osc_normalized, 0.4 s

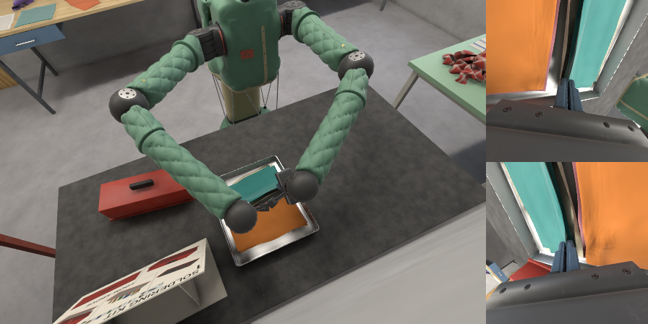R 837 -394 36, -50 -2 -87, 87 3 -50, 3. L 829 -203 38, -49 -1 -87, -87 -3 49, 2. Base. Camera 1146 -420 805, -52 14 -84, 38 92 -8

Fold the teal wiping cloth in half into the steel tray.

[0.023, -0.003, -0.018, -0.008, 0.011, 0.001, 0.95, 0.022, 0.002, -0.023, -0.010, 0.010, 0.000, 1.00, 0.000, 0.000, 0.000]
